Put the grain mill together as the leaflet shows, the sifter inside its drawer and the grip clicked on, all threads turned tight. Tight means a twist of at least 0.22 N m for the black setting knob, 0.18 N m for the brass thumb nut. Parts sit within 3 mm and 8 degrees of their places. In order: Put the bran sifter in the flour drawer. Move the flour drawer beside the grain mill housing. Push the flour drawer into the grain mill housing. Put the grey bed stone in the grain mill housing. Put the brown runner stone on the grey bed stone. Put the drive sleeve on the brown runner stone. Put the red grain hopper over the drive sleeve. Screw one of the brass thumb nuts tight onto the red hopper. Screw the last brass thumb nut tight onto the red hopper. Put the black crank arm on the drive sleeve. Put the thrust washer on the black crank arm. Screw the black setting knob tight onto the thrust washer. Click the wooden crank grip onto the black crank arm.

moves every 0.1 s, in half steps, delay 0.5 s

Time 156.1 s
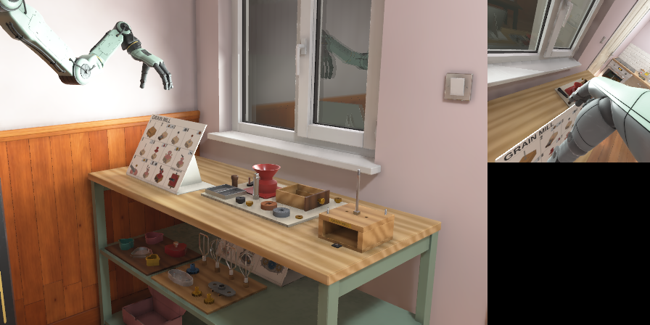C513 R403539793507599512593498462115t519487648i527625649m505626650r484626645e340521722

hold
B500500499
B500500496
B500500492
B500500488
B500500485
B500500481
B500500477
R502500498 B500500474
B500500471
B500500467
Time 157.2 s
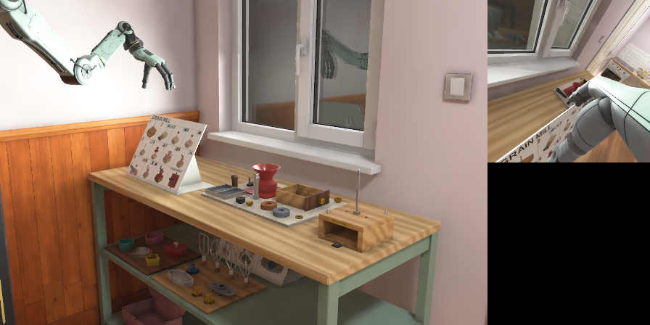C513 R409539789508599511591497459115t519487648i527625649m505626650r484626645e344521720

B500500463
B500500460
B500500457
B500500454
B500500452
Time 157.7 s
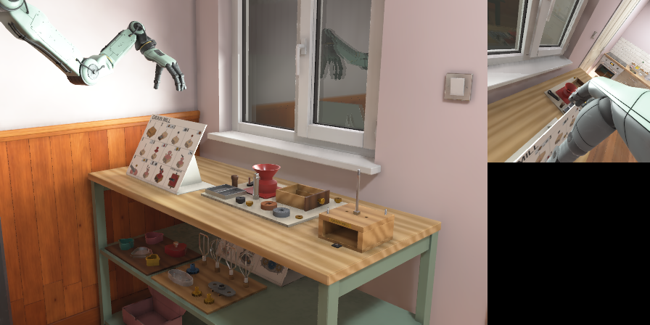C513 R425539777509599510586498450115t519487648i527625649m505626650r484626645e353521715

B500500449
B500500446
R502500498 B500500444
B500500442
B500500440
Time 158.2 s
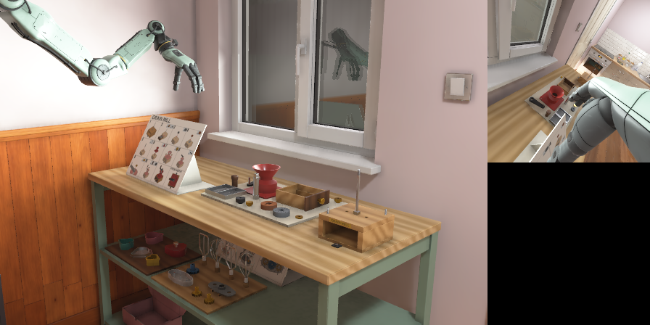C513 R446539757510599509578498437115t519487648i527625649m505626650r484626645e367521705

B500500437
B500500435
B500500435
B500500433
B500500432
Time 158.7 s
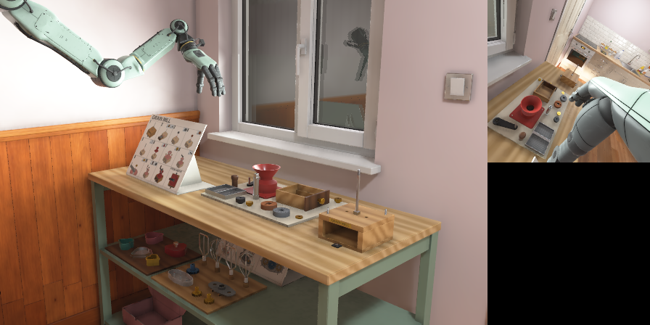C513 R470540723512599507563498422115t519487648i527625649m505626650r484626645e382521689

B500500431
B500500430
B500500429
B500500429
B500500430
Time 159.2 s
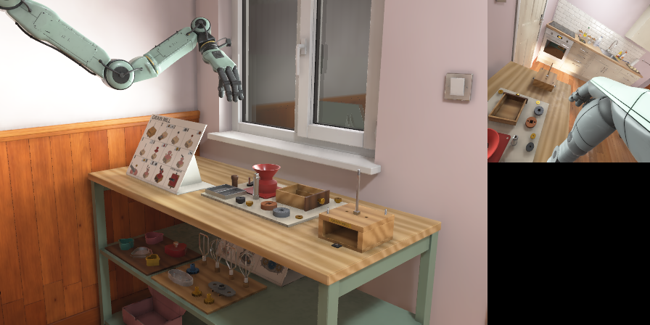C513 R489540678513599503541498409115t519487648i527625649m505626650r484626645e395521667

B500500429
B500500429
B500500430
B500500431
B500500431
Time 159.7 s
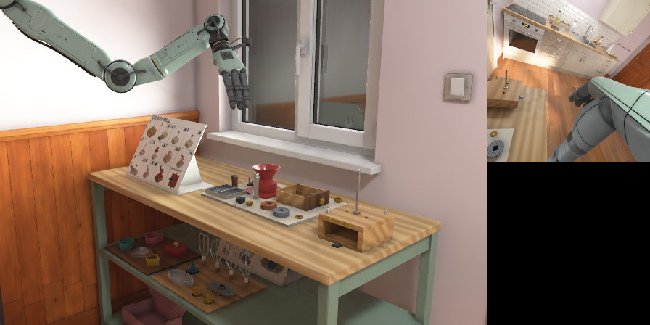C513 R495540626514599500515498401115t519487648i527625649m505626650r484626645e402521641

B500500432
B500500434
B500500435
B500500436
B500500438
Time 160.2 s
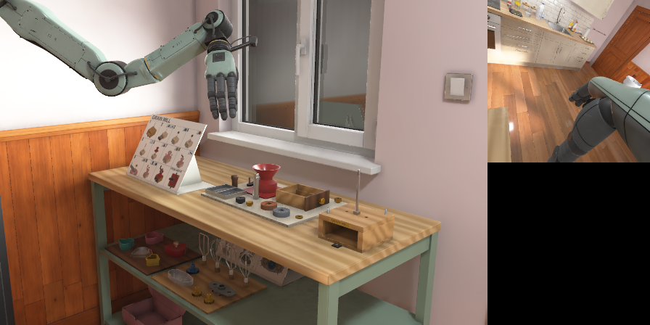C513 R487540574513599496488498401115t519487648i527625649m505626650r484626645e401521613

B500500440
B500500442
B500500445
B500500447
B500500450
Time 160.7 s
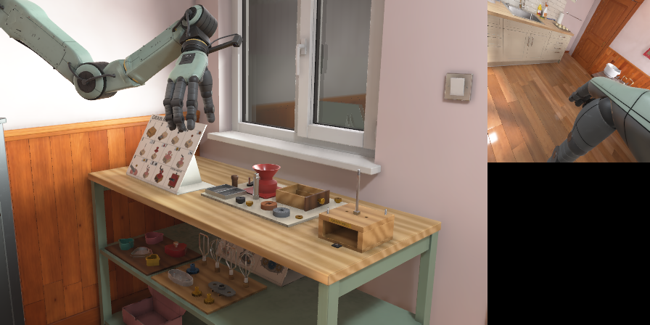C513 R467540529512599493464498407115t519487648i527625649m505626650r484626645e394521589

B500500452
B500500456
R500498502 B500500459
B500500462
B500500464
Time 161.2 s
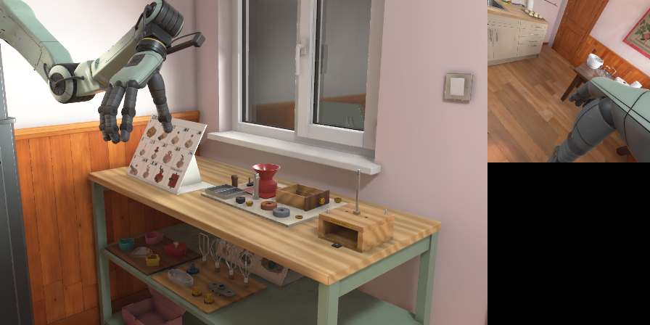C513 R440540494510599490443498418115t519487648i527625649m505626650r484626645e384521571

B500500468
B500500472
B500500475
R503500501 B500500479
B500500483
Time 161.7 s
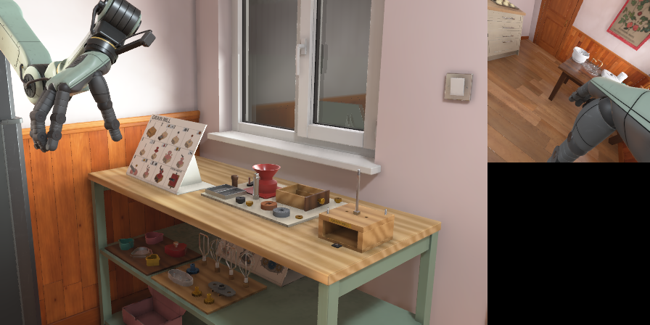C513 R419539476508599489432498427115t519487648i527625649m505626650r484626645e374521559

R503500501 B500500486
B500500489
B500500493
hold
B503500502
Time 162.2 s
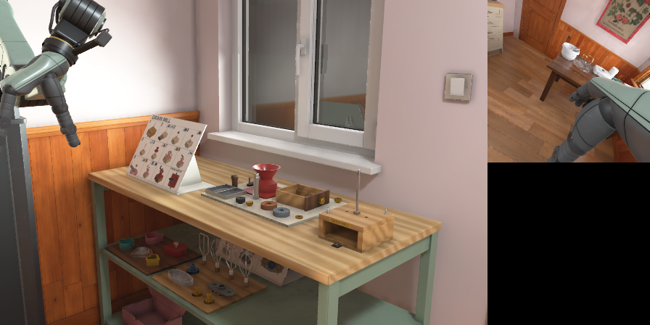C513 R404539465507599488425498434115t519487648i527625649m505626650r484626645e368521553

B508500508
B515500513
B521500518
B527501524
R504502499 B533501529
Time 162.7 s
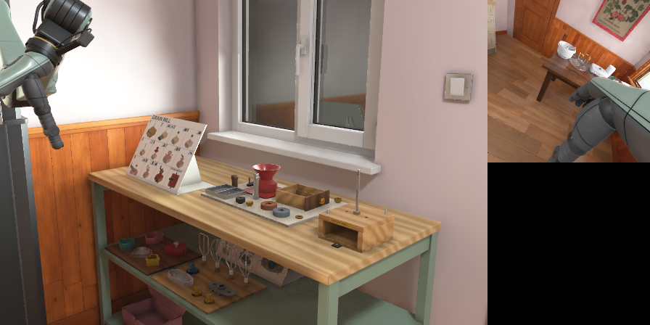C513 R399539462507599488423498436115t519487648i527625649m505626650r484626645e366521551

R505500503 B538501531
B543501535
B548502541
B552502545
B555502546
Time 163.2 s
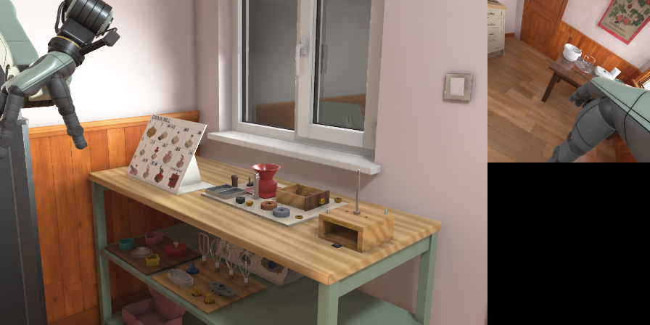C513 R417539461508599489428498431115t519487648i527625649m505626650r484626645e380521546

B558503548
B561503551
R502500502 B562503551
B563503552
B564503554
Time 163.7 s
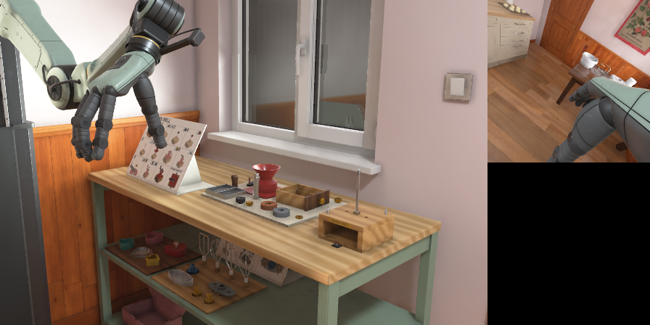C513 R458539460509599490439498421115t519487648i527625649m505626650r484626645e410521539

B564503554
B563503553
B561503551
B559503550
B557503548
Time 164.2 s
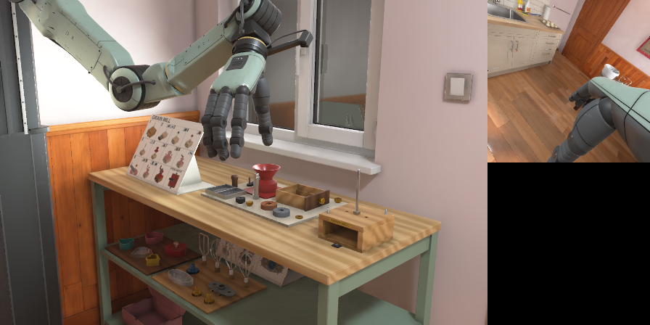C513 R517539470511599492458498409115t519487648i527625649m505626650r484626645e449521537

B554503544
B550502540
B545502536
B540502534
B535502529
